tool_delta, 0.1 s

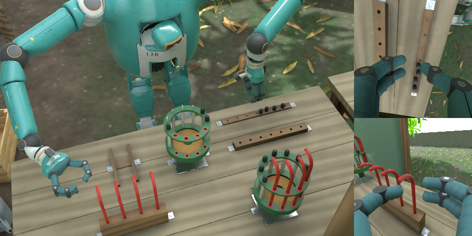R -321 1045 642, 79 9 -61, -61 0 -79, 26, tips 0 -22 130, 12 21 130, -12 21 130. L 240 1123 1070, 2 100 -6, -36 6 93, 22, tips 0 20 146, 12 -19 147, -12 -19 147. Base. Camera 1273, -3 76 65, 100 4 0

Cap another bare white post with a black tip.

R500500500500500500499t500500500i500500500m500500500 L457513532500500500499t500500500i500500500m500500500
